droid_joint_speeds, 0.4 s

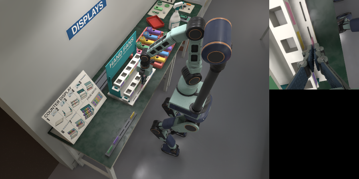R joints -39 4 -26 137 3 38 103, 336 74 95, 3 1 -100, -100 4 -3, 2. Torso joints 292. Base. Camera -27 914 1266, 27 -52 -81, -89 -46 0

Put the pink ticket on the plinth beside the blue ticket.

[0.40, -0.05, -0.27, 0.10, 0.00, -0.10, -0.69, 1.00, 0.000, 0.000, 0.000, 0.000]
